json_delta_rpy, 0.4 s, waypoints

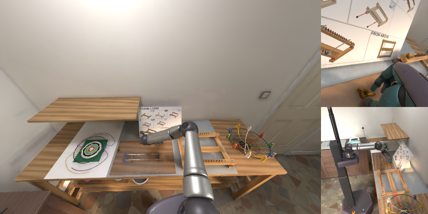R 611 48 24, 6 -10 -99, 52 -84 12, 7, tips 15 31 124, 16 62 125, 6 44 75, -10 40 66, -21 39 59. Base. Camera 29 138 889, 78 -15 -60, -19 -98 0

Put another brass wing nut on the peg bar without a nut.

{"arm": {"position": {"x": 0.1, "y": 0.4, "z": -0.5}, "grip": 0.01, "thumb": {"thumb_x": -0.4, "thumb_y": 5.6, "thumb_z": 0.0}, "index": {"index_x": 0.5, "index_y": -6.6, "index_z": 0.1}, "middle": {"middle_x": -0.1, "middle_y": -0.2, "middle_z": -0.1}, "ring": {"ring_x": -0.1, "ring_y": 0.0, "ring_z": 0.1}, "little": {"little_x": 0.6, "little_y": 0.1, "little_z": 0.0}}, "base": {"forward": -0.1, "left": 0.0, "turn_left": 0.0}}
